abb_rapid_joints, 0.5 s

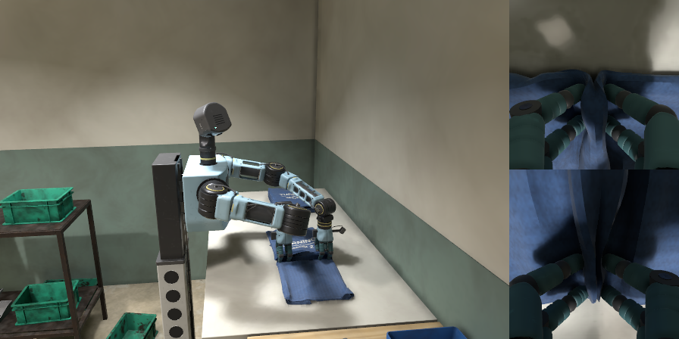R joints 80 20 -105 110 -105 76 2, 347 -10 17, 0 0 -100, 1 -100 0, 14, tips 19 -16 129, 19 14 128, -19 14 129, -19 -13 128. L joints 81 3 -102 61 -92 74 -31, 518 -12 17, 0 0 -100, 1 -100 0, 13, tips 19 15 130, 19 -14 130, -19 -14 130, -19 14 130. Torso joints 700. Base. Camera 111 -1409 801, 8 96 -27, 100 -9 -2
T_ROB_R: MoveAbsJ [80.4,20.3,-104.8,109.9,-105.3,76.1,2.4], vmax, fine, tool0;
T_ROB_R: g_MoveTo 14.4;
T_ROB_R: Set_thumb [18.6,-16.2,128.7];
T_ROB_R: Set_index [18.6,14.4,128.2];
T_ROB_R: Set_middle [-18.6,13.9,128.6];
T_ROB_R: Set_ring [-18.6,-13.4,128.5];
T_ROB_L: MoveAbsJ [81.1,3.4,-102.3,61.0,-91.6,74.4,-31.0], vmax, fine, tool0;
T_ROB_L: g_MoveTo 12.9;
T_ROB_L: Set_thumb [18.5,15.0,130.1];
T_ROB_L: Set_index [18.6,-14.0,129.5];
T_ROB_L: Set_middle [-18.6,-14.5,130.0];
T_ROB_L: Set_ring [-18.6,14.1,130.0];
Set_torso [700.1];
Set_base [0.0,0.0,0.0];

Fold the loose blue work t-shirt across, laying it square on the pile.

T_ROB_R: MoveAbsJ [80.1,20.2,-105.1,109.6,-105.5,75.9,2.3], vmax, fine, tool0;
T_ROB_R: g_MoveTo 0.0;
T_ROB_R: Set_thumb [18.7,-11.7,129.0];
T_ROB_R: Set_index [18.6,7.9,128.2];
T_ROB_R: Set_middle [-18.6,7.7,127.9];
T_ROB_R: Set_ring [-18.6,-7.1,127.5];
T_ROB_L: MoveAbsJ [81.0,3.4,-102.4,60.9,-91.7,74.2,-31.0], vmax, fine, tool0;
T_ROB_L: g_MoveTo 29.0;
T_ROB_L: Set_thumb [18.5,22.3,131.6];
T_ROB_L: Set_index [18.6,-23.2,131.6];
T_ROB_L: Set_middle [-18.6,-22.7,131.4];
T_ROB_L: Set_ring [-18.6,22.9,131.3];
Set_base [-0.2,0.0,0.0];
